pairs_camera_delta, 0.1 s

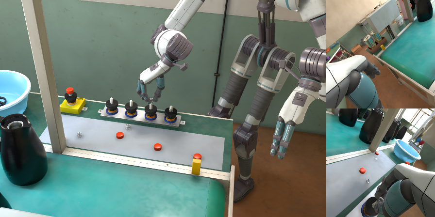R -49 -43 1540, -2 81 59, -99 8 -14, 8, tips 22 43 153, 33 70 154, 9 72 155. L 374 93 1138, -2 80 60, 51 -50 70, 119, tips 21 14 152, 30 -130 154, 6 -130 154. Base. Camera 992, 3 -80 -59

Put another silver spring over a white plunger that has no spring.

R: position x=-1 y=+7 z=+4 grip=-8 thumb thumb_x=-1 thumb_y=+6 thumb_z=-2 index index_x=+0 index_y=-2 index_z=-1 middle middle_x=+0 middle_y=-4 middle_z=-1 | L: position x=+0 y=+0 z=+0 middle middle_x=+0 middle_y=+0 middle_z=+0 | base forward=+0 left=+0 turn_left=+0.0
